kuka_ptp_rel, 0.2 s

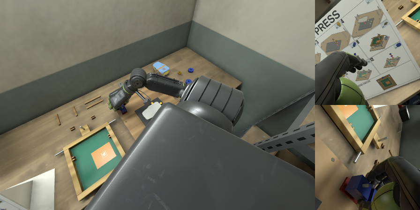R joints 1 44 -8 124 57 -68 -48, 403 -229 856, 35 -12 -93, 33 94 0, 26, tips 14 26 124, 20 67 125, 4 67 125, -12 67 122, -28 64 109. L joints -15 52 36 132 74 -88 -5, 331 358 969, -1 -1 -100, -91 42 0, 96, tips 15 12 123, 21 -106 124, 4 -106 125, -13 -107 122, -28 -104 102. Torso joints 428. Base. Head -57 57. Camera 58 -58 1383, 29 -45 -84, -84 -54 0

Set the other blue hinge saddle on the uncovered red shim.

R: PTP_REL {A1 -0.54, A2 -0.13, A3 -0.17, A4 -0.41, A5 -0.27, A6 0.71, A7 -0.49}
R: GRIP(10.6)
